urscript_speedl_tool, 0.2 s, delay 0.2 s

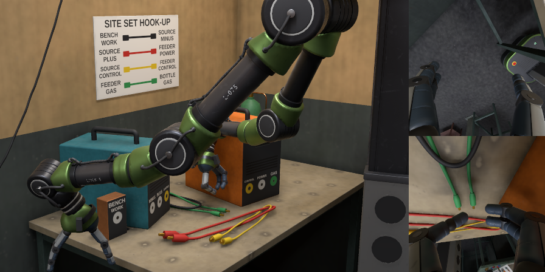R 49 640 1805, 32 95 -5, 49 -12 86, 27, tips 0 -23 129, 12 21 130, -12 21 130. L -307 629 1247, -2 100 1, 98 1 19, 126, tips 0 75 145, 12 -74 147, -12 -74 147. Base. Camera 712, 0 24 97, 100 0 0

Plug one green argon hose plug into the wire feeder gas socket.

speedl(in_tool([0.002, -0.002, 0.002, 0.00, 0.00, 0.00]), a=5) # right
rq_move(200) # right
set_thumb([0.000, 0.000, 0.000]) # right
set_index([0.000, 0.000, 0.000]) # right
set_middle([0.000, 0.000, 0.000]) # right
speedl(in_tool([0.000, 0.000, 0.000, 0.00, 0.00, 0.00]), a=5) # left
rq_move(0) # left
set_thumb([0.000, 0.000, 0.000]) # left
set_index([0.000, 0.000, 0.000]) # left
set_middle([0.000, 0.000, 0.000]) # left
set_base([0.000, 0.000, 0.00])
